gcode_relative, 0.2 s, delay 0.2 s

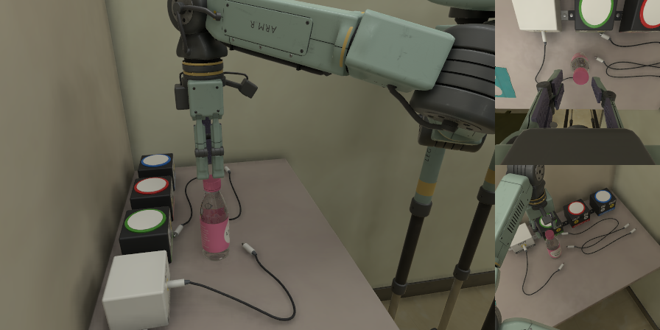R 717 -26 214, 0 0 -100, -10 -100 0, 50. Base. Camera 792 509 464, -24 -87 -43, -96 27 -1

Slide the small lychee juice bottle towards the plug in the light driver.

G91 G1 X-0.1 Y-0.9 Z-0.8
